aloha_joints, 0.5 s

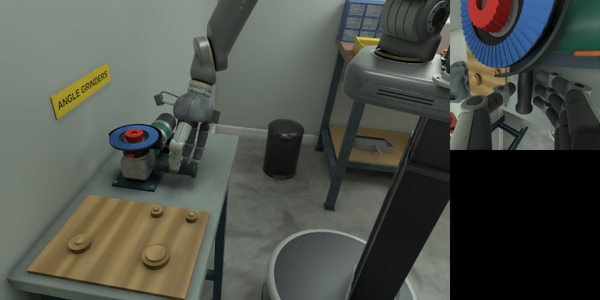R joints -55 48 -22 111 81 44 19, 457 435 61, 0 50 -86, 31 -82 -48, 38, tips 0 -31 175, 30 30 178, 0 30 178, -30 30 178. Torso joints 878. Camera 53 947 512, 40 -74 -53, -87 -50 4
[-0.961, 0.840, -0.380, 1.944, 1.407, 0.761, 0.340, 0.25, 0.000, -0.031, 0.175, 0.030, 0.030, 0.178, 0.000, 0.030, 0.178, -0.030, 0.030, 0.178, 0.878]

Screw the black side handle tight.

[-1.338, 0.867, -0.655, 1.868, 0.971, 0.644, 0.986, 0.28, 0.000, -0.034, 0.175, 0.030, 0.032, 0.178, 0.000, 0.032, 0.178, -0.030, 0.032, 0.178, 0.877]
